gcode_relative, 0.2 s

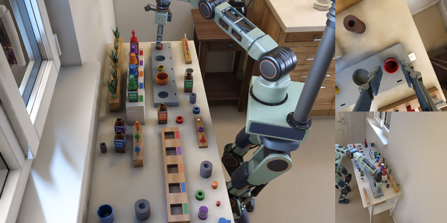R 592 -442 79, 10 1 -99, 12 -99 0, 48. Base. Camera 200 1086 1067, 16 -70 -69, -97 -22 0

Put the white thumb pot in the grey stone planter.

G91 G1 X-17.8 Y17.7 Z23.0 A-0.3 B0.9 C1.5 S62.1
